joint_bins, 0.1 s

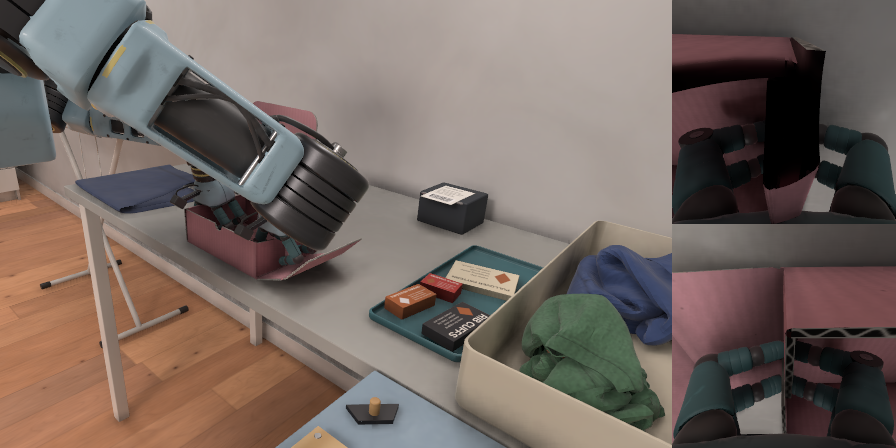R joints 47 32 -74 99 41 -80 -27, 468 -101 7, 25 1 -97, -1 100 0, 0, tips 19 -5 109, 19 9 110, -19 7 107, -19 -7 107. L joints 46 32 -72 95 43 -79 -29, 470 109 -4, 20 -1 -98, -2 100 -1, 4, tips 19 11 107, 19 -9 105, -19 -10 107, -19 11 107. Torso joints 708. Base. Camera -69 -676 404, 70 61 -38, 67 -74 5

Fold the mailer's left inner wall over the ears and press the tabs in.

128 128 128 128 128 128 128 0 128 128 128 128 128 128 128 128 128 128 128 128 128 128 128 128 128 128 128 11 128 128 128 128 127 128 128 127 128 128 130 128 128 128 128 128
